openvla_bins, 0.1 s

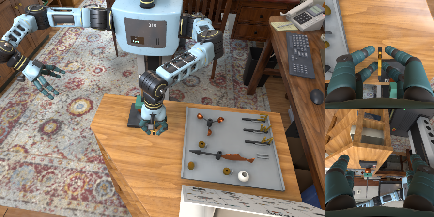R -452 -105 972, 64 47 61, -8 -75 66, 112, tips 19 -66 131, 19 66 131, -19 66 131, -19 -66 131. L -32 72 847, -2 65 76, -100 -7 4, 18, tips 18 17 131, 19 -17 131, -19 -8 131, -19 9 131. Base. Camera 1584, 1 -66 -75

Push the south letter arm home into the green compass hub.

128 128 128 128 128 128 255 128 128 128 128 128 128 128 128 128 128 128 128 120 125 130 128 128 128 42 128 128 128 128 128 128 128 128 128 128 128 128 128 128 128
